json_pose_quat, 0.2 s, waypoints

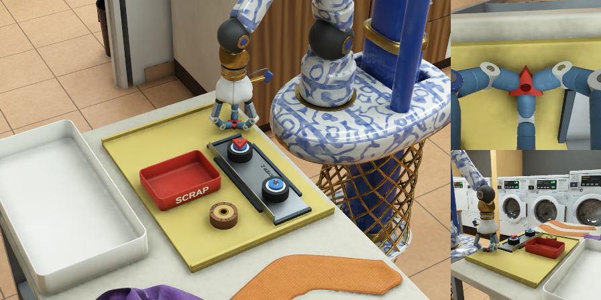R 362 20 13, -1 0 -100, 59 81 -1, 13, tips 0 -15 132, 13 8 132, -11 7 132. Camera 1166 1216 1107, -42 -65 -63, -84 55 0
{"arm": {"position": [0.362, 0.020, 0.013], "rotation": [0.005, -0.308, -0.951, 0.004], "gripper": 0.013, "thumb": [0.000, -0.015, 0.132], "index": [0.013, 0.008, 0.132], "middle": [-0.011, 0.007, 0.132]}}

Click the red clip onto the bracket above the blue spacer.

{"arm": {"position": [0.362, 0.020, 0.020], "thumb": [0.000, 0.007, 0.113], "index": [-0.015, -0.010, 0.100], "middle": [0.016, -0.009, 0.100]}}
